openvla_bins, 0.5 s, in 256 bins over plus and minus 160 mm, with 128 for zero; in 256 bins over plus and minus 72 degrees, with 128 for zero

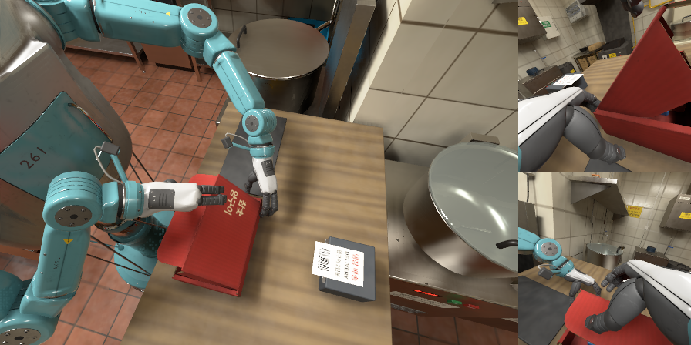R -119 39 504, 27 1 96, 96 10 -27, 60, tips 15 8 124, 21 83 125, 4 83 125. L -10 82 658, -28 69 67, -54 -69 48, 71, tips 15 -4 124, 21 -90 125, 4 -89 125. Camera 649, -1 -52 -85

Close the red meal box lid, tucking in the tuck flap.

134 144 150 126 131 127 152 128 129 128 128 128 128 128 128 128 128 128 128 128 128 128 187 128 128 128 128 127 129 128 128 128
